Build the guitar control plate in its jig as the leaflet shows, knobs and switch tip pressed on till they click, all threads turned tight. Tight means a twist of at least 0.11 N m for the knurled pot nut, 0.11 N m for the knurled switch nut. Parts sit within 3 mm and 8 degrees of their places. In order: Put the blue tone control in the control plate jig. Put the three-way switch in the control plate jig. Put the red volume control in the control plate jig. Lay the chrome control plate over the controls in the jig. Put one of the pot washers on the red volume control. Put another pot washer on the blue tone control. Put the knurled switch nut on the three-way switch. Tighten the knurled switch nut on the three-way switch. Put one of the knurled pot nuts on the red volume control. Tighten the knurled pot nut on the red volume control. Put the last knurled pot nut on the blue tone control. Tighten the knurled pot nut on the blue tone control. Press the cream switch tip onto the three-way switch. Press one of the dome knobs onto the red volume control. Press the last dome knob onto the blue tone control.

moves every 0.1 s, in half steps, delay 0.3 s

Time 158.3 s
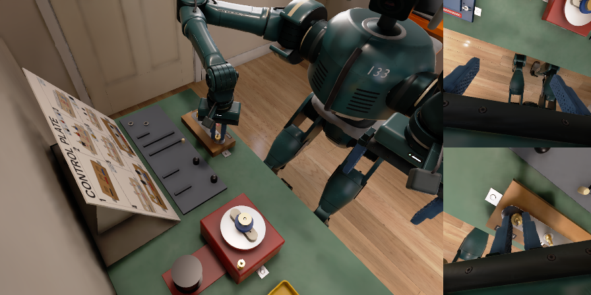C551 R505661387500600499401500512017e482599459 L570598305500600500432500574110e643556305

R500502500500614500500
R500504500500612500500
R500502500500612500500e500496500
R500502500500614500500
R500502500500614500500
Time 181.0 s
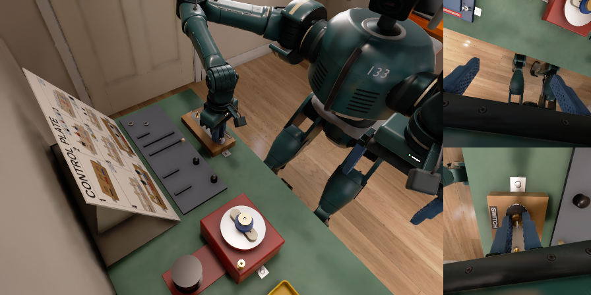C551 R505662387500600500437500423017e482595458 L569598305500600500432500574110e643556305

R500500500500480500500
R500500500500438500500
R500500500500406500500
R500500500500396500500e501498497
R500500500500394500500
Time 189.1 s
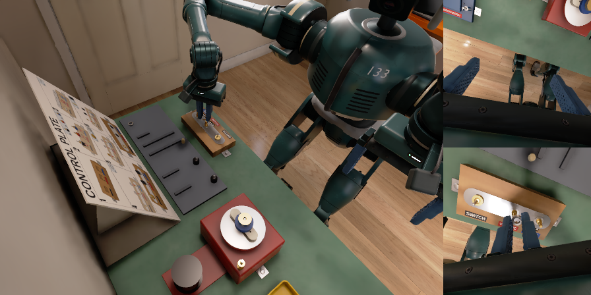C551 R495655400500600499404501529015e486599475 L569598305500600500432500574110e643556305

R499506498
R499512498
R499520498
R500524500
R500520500
R502516499
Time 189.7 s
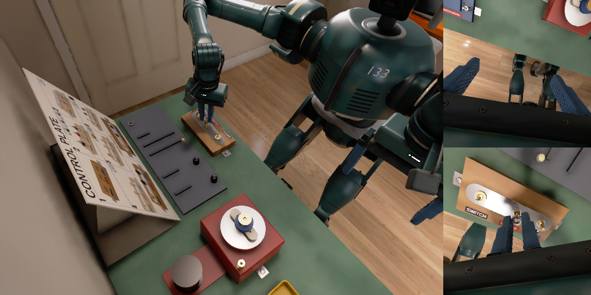C551 R495656400500600499403501525015e485599475 L569598305500600500432500574110e643556305

R500512500
R500510500
hold
hold
hold
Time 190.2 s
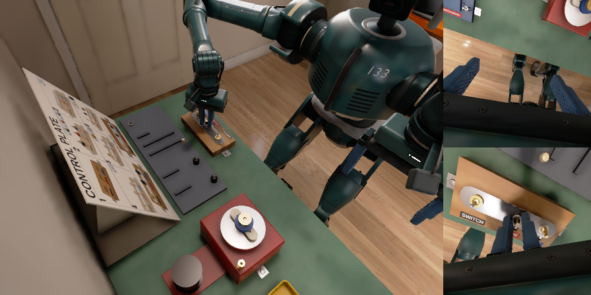C551 R496661400500600499403501525015e485601474 L569598305500600500432500574110e643556305

R500502500500546500500
R500502500500592500500
R502502499500612500500
R502502499499612498500e501494502
R502502499499614498500
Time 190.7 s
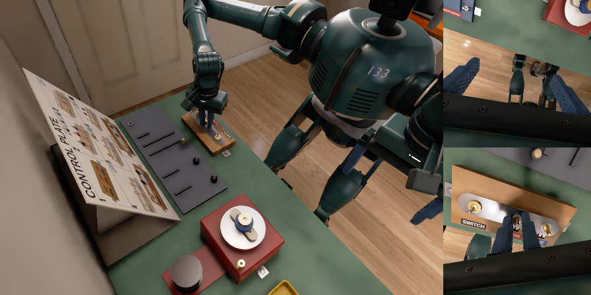C551 R496661400500600499411500546015e485601474 L569598305500600500432500574110e643556305

R501502497500614500500
R501502497500614500500
R499502498498612501500
R499502498498612501500e501494502
R499502498498612501500
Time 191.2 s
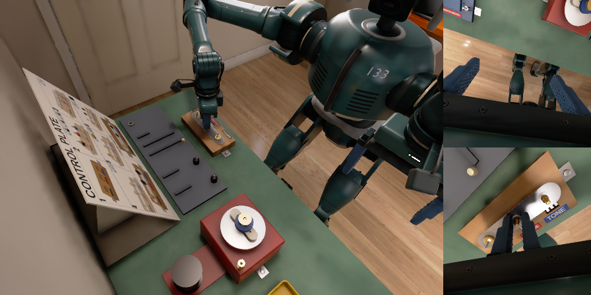C551 R496661399500600500494500600015e485601474 L569598305500600500432500574110e643556305

R499502498498614501500
R499502498498614501500
R499502498500612500500
R499502498500614500500e499496498
R499502498500612500500
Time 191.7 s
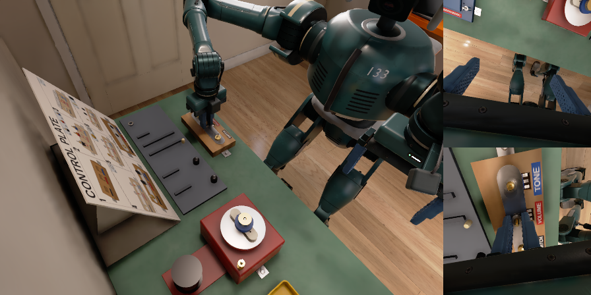C551 R496661399500600499583500556015e485601474 L569598305500600500432500574110e643556305

R499502498498614501500
R497502499498612501500
R497502499500612500500e500498500
R497502499500612500500
R500502500501614502500
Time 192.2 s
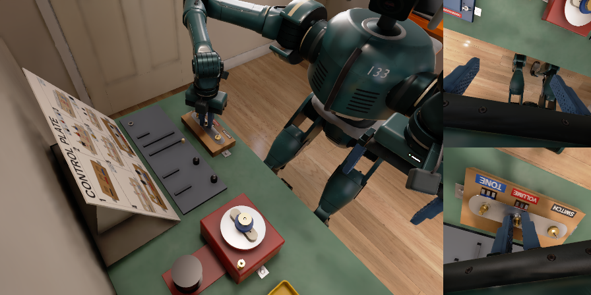C551 R495661399501600499590499456015e485601474 L569598305500600500432500574110e643556305

R500502500501612502500e499498498
R500502500500612500500
R500502500500614500500
R501502502500612500500e501496502
R501502502500612500500
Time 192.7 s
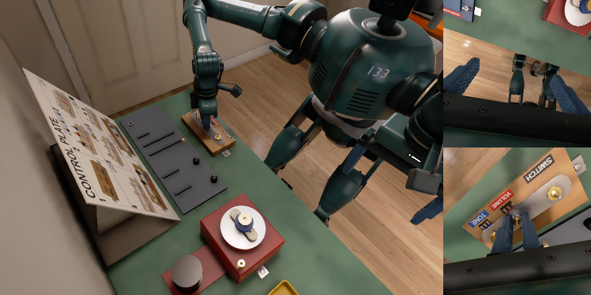C551 R495661399500600500508500400015e485600474 L569598305500600500432500574110e643556305

R501502502500606500500
R501502502500566500500
R500502500502524499500
hold
hold
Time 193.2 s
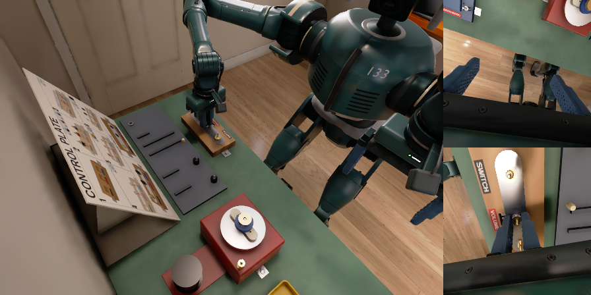C551 R495662399500600499422499438015e485600474 L569598305500600500432500574110e643556305

R500502500500500500510
R500502500500500500506
hold
hold
R500498500500492500500
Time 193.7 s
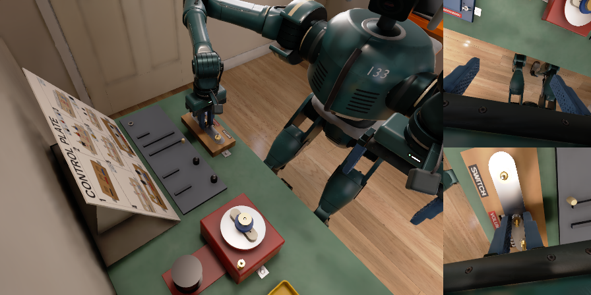C551 R495662399500600500419500442024e485600474 L569598305500600500432500574110e643556305

R500498500500456500500
R502498499499416498500
R502500499499398498500e500498500
R500500500500394500500
R500500500500394500500
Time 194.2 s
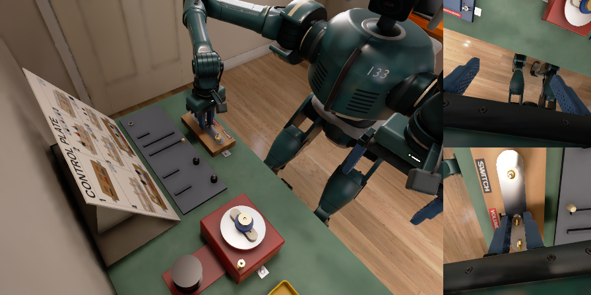C551 R495662399500600500433500425021e485600474 L569598305500600500432500574110e643556305

R500500500500394500500
R500500500500394500500e500498500
R500500500500394500500
R500500500500392500500
R500500500500394500500
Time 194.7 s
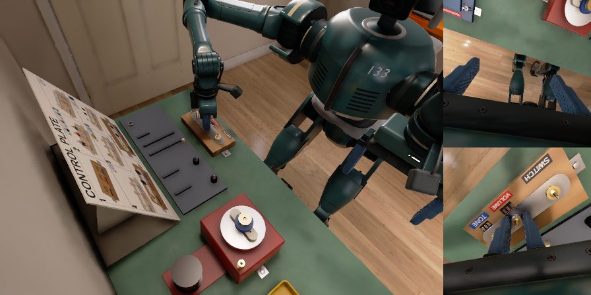C551 R495661399501600500524500403021e485601474 L569598305500600500432500574110e643556305

R500500500500394500500e501496502
R500500500500394500500
R500500500500394500500
R500500500500394500500
R500500500500394500500e501496502
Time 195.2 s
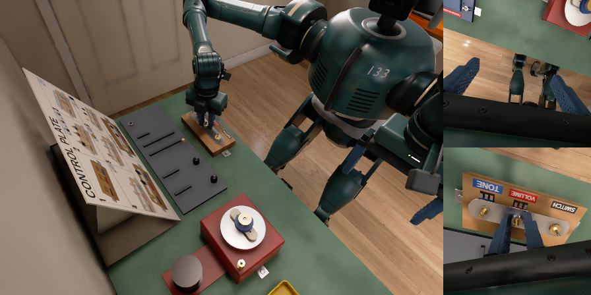C551 R495662399500600500594500467021e485601474 L569599305500600500432500574110e643556305

R500500500502392499500
R500500500502394499500
R500500500500394500500
R500500500500394500500
R500500500500394500500e500500500
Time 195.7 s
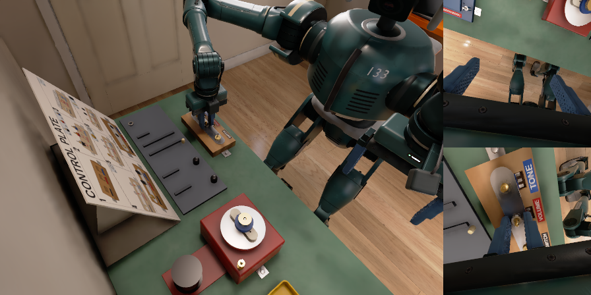C551 R496661399500600500580500560021e485600474 L569598305500600500432500574110e643556305

R500500500500396500500
R500500500500394500500
R500500500502394499500e499500498
R498500501502400499500
R500500500500438500500
